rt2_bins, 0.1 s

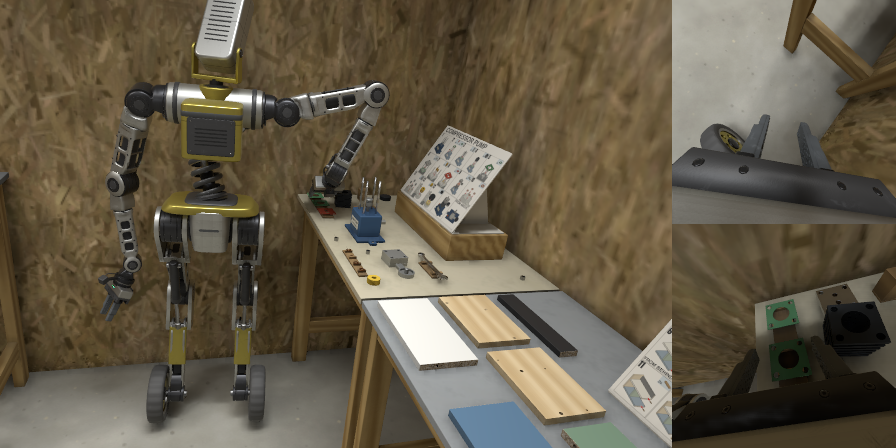R 208 -389 854, 76 10 -64, 13 -99 0, 73. L 20 360 420, -22 40 -89, 83 56 4, 40. Base. Camera -1590 -122 1448, 92 -17 -36, -14 -98 11

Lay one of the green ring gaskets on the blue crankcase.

0 127 128 121 128 128 128 86 128 128 128 128 128 128 163 128 128 128
